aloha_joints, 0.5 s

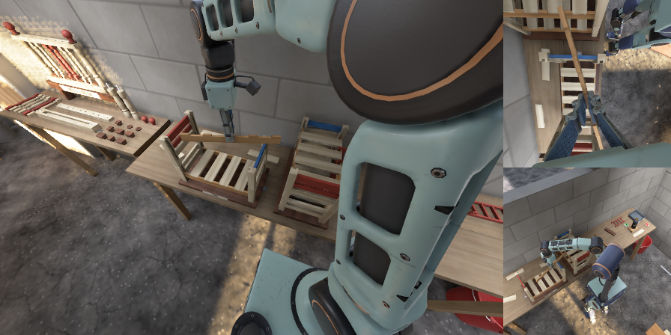R joints -43 19 8 87 -3 75 124, 349 371 348, 0 -1 -100, -95 -31 0, 7. Torso joints 406. Base. Camera -10 161 714, 57 21 -80, 35 -94 0
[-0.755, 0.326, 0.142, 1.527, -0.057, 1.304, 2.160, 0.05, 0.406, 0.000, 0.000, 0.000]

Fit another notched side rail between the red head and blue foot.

[-0.922, 0.432, 0.139, 1.389, -0.060, 1.325, 2.569, 0.00, 0.406, 0.000, 0.000, 0.000]
